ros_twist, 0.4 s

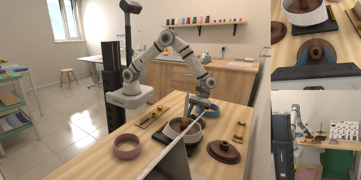R 595 -124 43, -10 -70 -70, -99 13 1, 47. Base. Camera 774 -897 500, -56 74 -36, 80 59 -3

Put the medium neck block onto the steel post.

twist: {linear: {x: 0.000, y: 0.000, z: 0.001}, angular: {x: 0.01, y: -0.02, z: 0.02}}
gripper: {position: 0.007}
cmd_vel: {linear: {x: 0.000, y: 0.000}, angular: {z: 0.000}}
